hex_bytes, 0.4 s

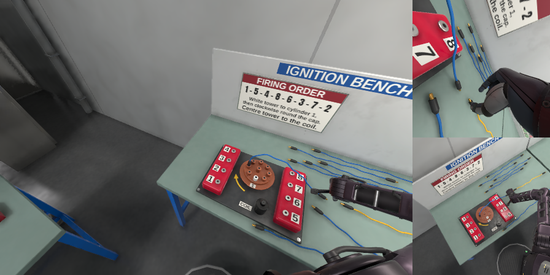R 528 633 288, 37 91 -19, 45 0 89, 16, tips 13 19 104, 13 59 105, 5 36 62, -8 34 56, -18 32 50. Base. Camera 1568, 0 72 70, 100 0 0

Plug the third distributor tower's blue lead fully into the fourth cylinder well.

8AD8C391480C7DC7FAE2B80B85B7F380E7B37F48018017F38008008007FE8017F3800800800
